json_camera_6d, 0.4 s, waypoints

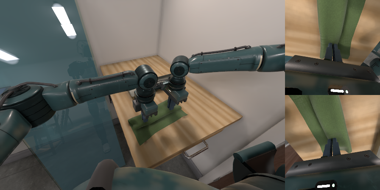R 134 55 531, 1 75 66, -42 -60 68, 5. L 10 100 481, 0 75 67, 41 61 -68, 4. Base. Head -16 42. Camera 1251, 0 -74 -67
{"right": {"position": [0.134, 0.055, 0.531], "rotation": [-0.909, 0.283, -0.307, -0.418, -0.601, 0.682], "gripper": 0.005}, "left": {"position": [0.010, 0.100, 0.481], "rotation": [0.912, -0.275, 0.303, 0.410, 0.607, -0.681], "gripper": 0.004}, "base": [0.000, 0.000, 0.000], "head": [-0.278, 0.731]}

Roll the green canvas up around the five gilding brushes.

{"right": {"position": [0.136, 0.052, 0.525], "rotation": [-0.911, 0.277, -0.305, -0.412, -0.605, 0.681], "gripper": 0.007}, "left": {"position": [0.013, 0.098, 0.475], "rotation": [0.915, -0.271, 0.298, 0.403, 0.612, -0.681], "gripper": 0.007}, "base": [0.000, 0.000, 0.000], "head": [-0.278, 0.731]}
